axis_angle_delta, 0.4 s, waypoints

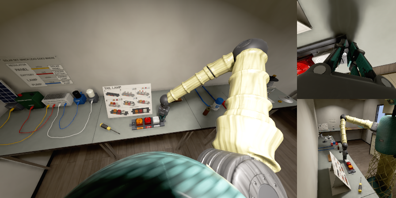R 543 -336 44, 1 0 -100, -74 -68 0, 16. Base. Head -22 46. Camera 125 -31 807, 64 -26 -72, -37 -93 0

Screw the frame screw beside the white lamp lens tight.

position: 0.4 0.6 -0.1; rotation: -0.01 0.01 1.00 27.3; gripper: 0.7
base: 0.0 0.0 0.0
head: 0.1 0.0
